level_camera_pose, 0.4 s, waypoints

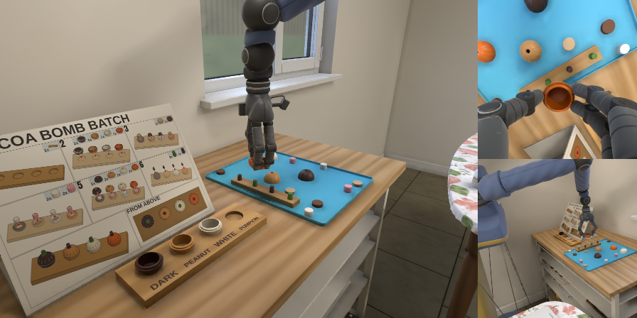R 47 300 756, 0 100 1, 24 1 -97, 42, tips 0 -33 177, 15 32 178, -15 32 178. Base. Camera 415, -1 37 93, 100 1 0
R512575439500600501524501403042t500500500i500500500m500500500 B500500500

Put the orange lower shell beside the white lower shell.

R493580405500600501527501404027t500504499i500497499m500496499
